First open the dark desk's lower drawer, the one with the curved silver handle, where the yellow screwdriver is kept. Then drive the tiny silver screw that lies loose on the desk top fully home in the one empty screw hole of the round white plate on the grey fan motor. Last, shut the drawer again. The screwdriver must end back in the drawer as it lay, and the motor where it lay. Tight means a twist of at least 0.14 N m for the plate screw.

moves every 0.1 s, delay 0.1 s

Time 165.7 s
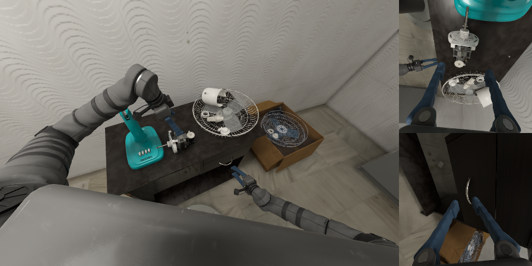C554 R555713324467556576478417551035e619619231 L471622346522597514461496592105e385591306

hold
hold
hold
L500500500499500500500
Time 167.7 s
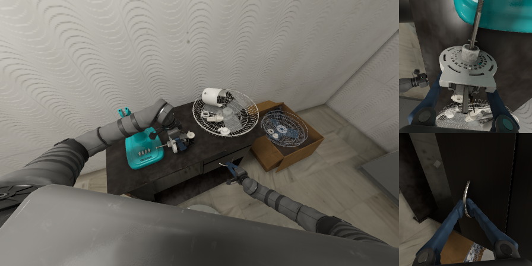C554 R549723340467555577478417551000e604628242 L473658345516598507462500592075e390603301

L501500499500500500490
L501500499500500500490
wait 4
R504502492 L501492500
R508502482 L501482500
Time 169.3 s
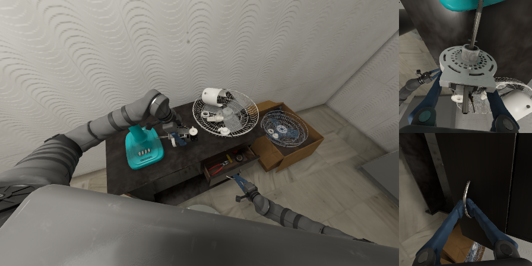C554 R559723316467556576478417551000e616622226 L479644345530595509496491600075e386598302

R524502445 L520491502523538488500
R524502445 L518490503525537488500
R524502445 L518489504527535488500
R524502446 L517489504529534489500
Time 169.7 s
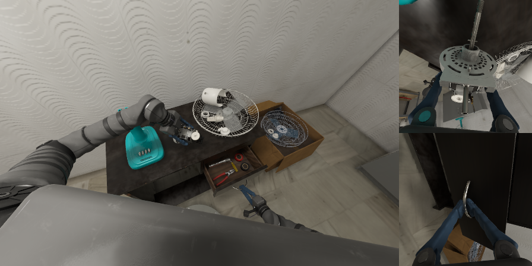C554 R567723299467555576478417551000e621617218 L486643346548587514535467588075e382599297

R521502453 L515489505532531490500
R516502462 L514488506535529490500
R510502476 L512488507538527491500
L510488508539525493500
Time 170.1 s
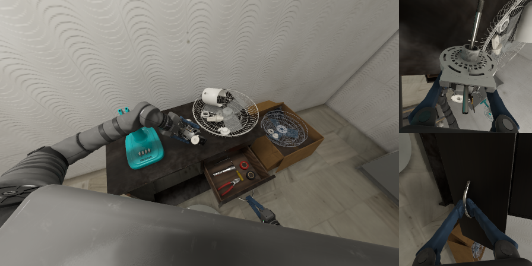C554 R573723284467555576478417551000e625612212 L491641347564574520556437554075e378600291

R502502494 L508488508541521495500
L505488509543518497500e489500482
L502489510544514500500e490501482
R501502497 L499489510545511503500e492504481
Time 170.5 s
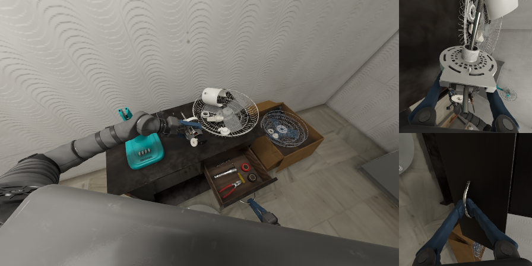C554 R574723281467556576478417551000e626612211 L494639350575558531559420507075e374601285

L496490510545508507500e495509478
L493489510545506510500e501519471
L491490510545504514500e509531461
L489492509543501517500e520545448
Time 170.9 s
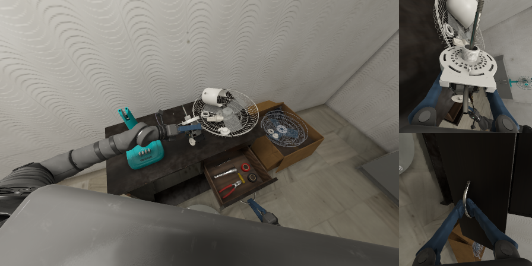C554 R574723281467556576478417551000e626612211 L493637353577543548562431463075e373604278

L486496508541498521500e539561431
L483501508537495524500e561570417
L480509507532493524500e572564415
L480516505526493522500e571550425
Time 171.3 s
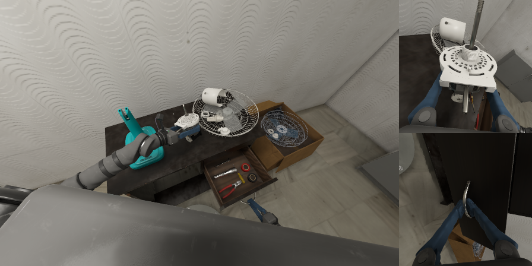C554 R574723281467556576478417551000e626612211 L490636356569532565572469438075e382620259

L485522502517494515500e556532444
L492525500509497509500e539518464
L497522500e524510480
L499517500
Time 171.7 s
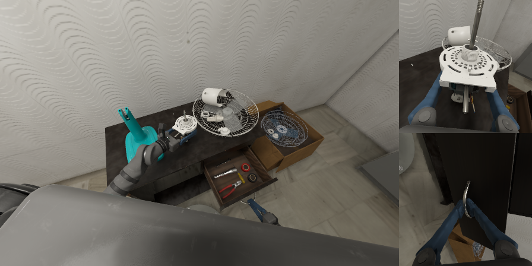C554 R574723281467556576478417551000e626612211 L485643358559528576579498439075e401633239

L500511499
L500507499e508503494
L500503499e507502495
Le505502497
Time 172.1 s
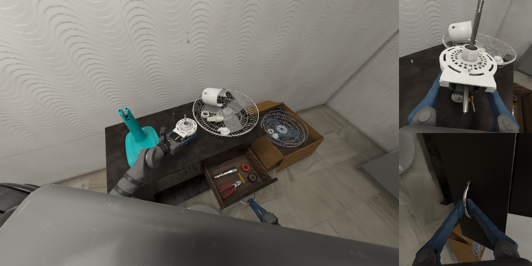C554 R574723281467556576478417551000e626612211 L485648358559528576579500439075e404634236

hold
hold
hold
R500500500500500500500 L500498500500500500500
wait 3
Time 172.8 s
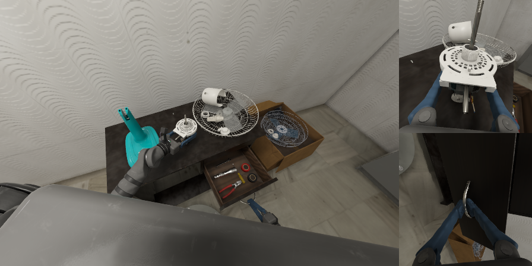C554 R574723281467556576478417551000e626612211 L485648358559528576579500439075e406635236

hold
hold
hold
hold
R500500500500500500526 L500500500500500500530
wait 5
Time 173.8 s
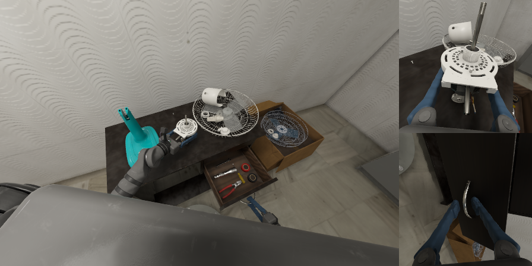C554 R574723281467556576478417551032e626612211 L485648358558528576579501439099e406635236

R501499498 L499501498
R505494489 L493500490e501498486
R509486480499501500500 L484498479e494494473
R511471476496506503500 L473492463e480484458
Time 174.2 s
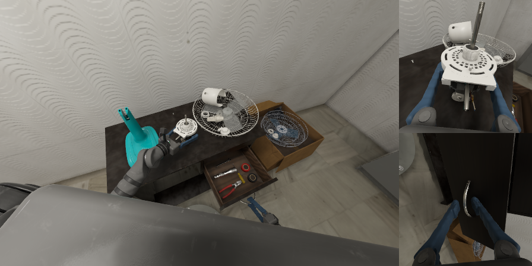C554 R575722279467556576478417551032e626611210 L484648357559528576579500439105e406635235

R510456479492512507500 L462486451499500499500e464471450
R507442487487520511500 L457479448495500499500e453462453
R503433498483527515500 L457475455490501498500e447457466
R499432510480531518500 L463472478479504496500e445464505
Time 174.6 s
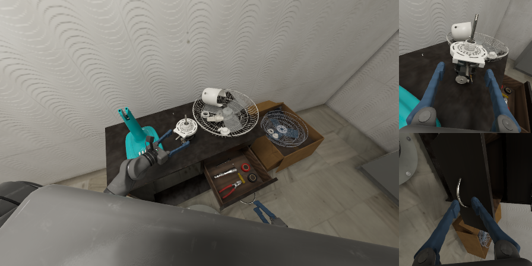C554 R578708273474561575492421561032e633600205 L472643342559530575579498439105e397628221

R497438520479533519500 L471470502469505495500e445472547
R497451530478533519500 L478469520462501495500e449477581
R496463537478533519500 L483470528460495497460e458478597
R496475545478533520500 L486474530462485500460
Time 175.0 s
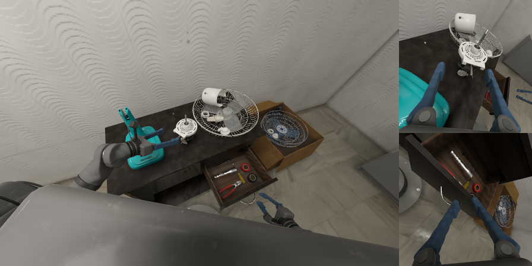C554 R579690280487574566532440573032e641586205 L463634342563549561577474441105e380618229

R495484551477533520500 L487479531465477502460
R494496553477532520500 L489486531470470503460
R492508551478530519500 L491491532475466504460e506484581
R490522543482525515500 L493497531480467505460e500471575
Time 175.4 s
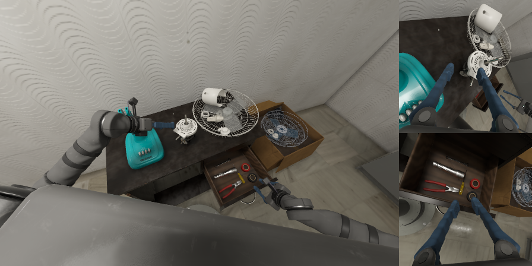C554 R578685296491586551568468566032e641589215 L459628352548571551587459475056e374613258

R489533535486519512500 L494501529485469505472e489450572
R489540529489515509500 L493505529488471504500e484436567
R490544524491513507500 L490509532491472504500e488431562
R490547522492512506500 L487513538492472503500e498436558
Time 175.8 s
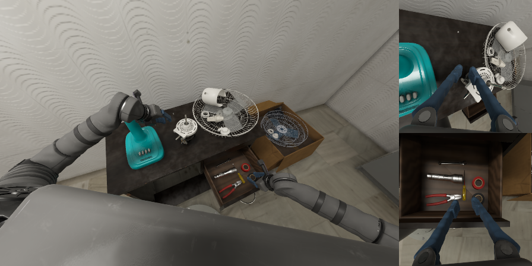C554 R575696308489591539584488552032e635601225 L458628361527582551592462513018e373601283

R490548520493511506500 L484516543493472504500e509446554
R491546519494509505500 L483521552494473505500e521458552
R492541517495508505500 L483526561495474507500e534470553
R494529511496506503500 L487531568495477511500e549476557
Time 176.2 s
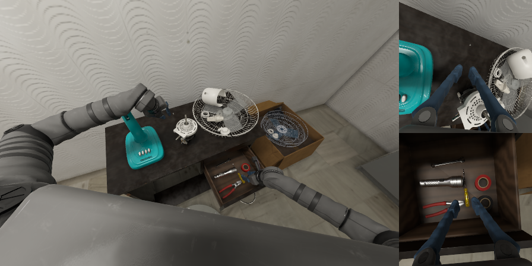C554 R572711315487594533590497542032e626612233 L454634376507587550585469543018e375583301

L492534570494479516500e564475562
L500535565493481520500e582474564
L506534559493482524500e599476561
L508533545495486521500e593483546
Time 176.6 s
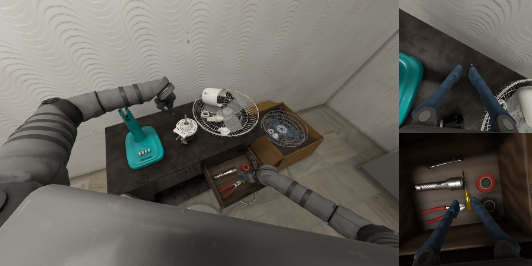C554 R571716317487594531592500539032e622616236 L451646397481589542576486564018e393575320

L507533528e569491528
L504527513e539497513
L503518504
L503509501
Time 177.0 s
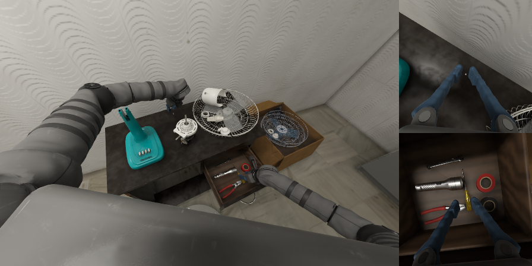C554 R571716317487594531592500539032e622616236 L453656407463586536570500572018e417571331

L502504500500500500500
L501502500
hold
hold
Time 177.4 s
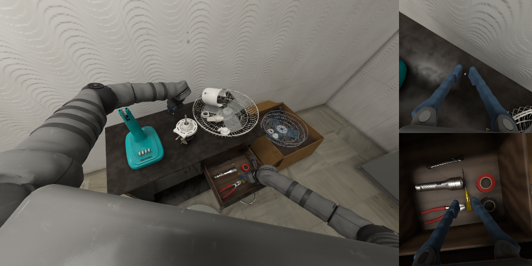C554 R571716317487594531592500539032e622616236 L453657407463586536570500572018e419571332

R500508503 L501506502500501500500e504500501
R500517507 L502511504e508500502
R498529511501499500500 L502514504e510500502
R497536514 L501514502e509500502
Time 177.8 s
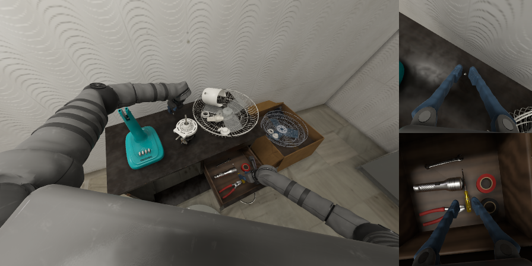C554 R571719318487594531592500539032e621617237 L454659408464586536570500571018e420571332

R497537513 L500513501e507501501
R497533512 L500512500e506501501
R497524508 L500509500
R498516505
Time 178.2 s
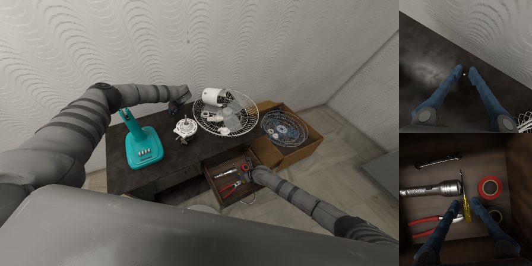C554 R570731322486594531592500539032e614621242 L454663408463586536570500571018e423571332

hold
hold
hold
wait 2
L500501500
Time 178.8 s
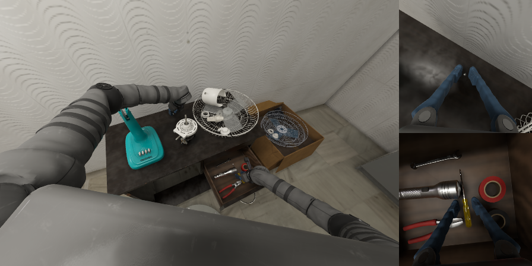C554 R569734323487594532592500539032e611623243 L454664408464586536570500571018e423572332

Le502497501
L500502500
Le504494502
L500502500
L500502501
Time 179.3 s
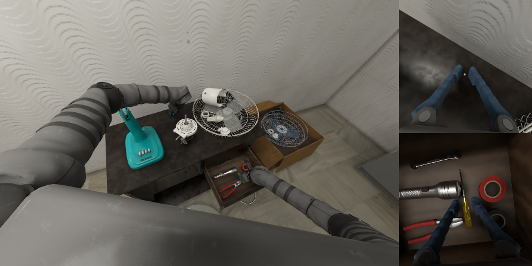C554 R569734323487594532592500539032e611623243 L454665408464586536570500571018e424571333

L500503500
hold
L500500500
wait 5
L500499500500500500492
hold
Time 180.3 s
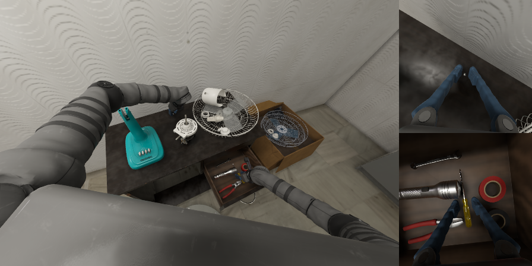C554 R569734323487594532592500539032e611623243 L454665408464586536570500571018e424570333

hold
L500499500
hold
hold
hold
